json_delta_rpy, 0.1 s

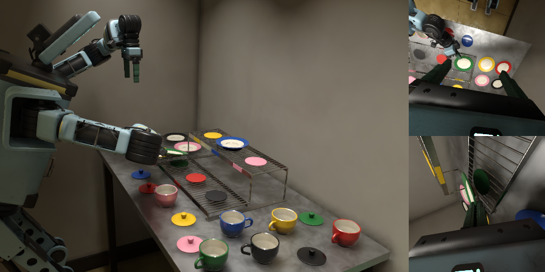R 534 -72 104, 71 44 -54, -45 -30 -84, 3. L 431 22 418, 0 0 -100, 0 100 0, 110. Base. Camera -9 -1395 666, 46 83 -32, 88 -48 3

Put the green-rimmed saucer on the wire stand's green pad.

{"right": {"position": {"x": 2.0, "y": -5.8, "z": 0.4}, "rotation": {"roll": 0.0, "pitch": -0.1, "yaw": -0.7}, "grip": 0.00}}
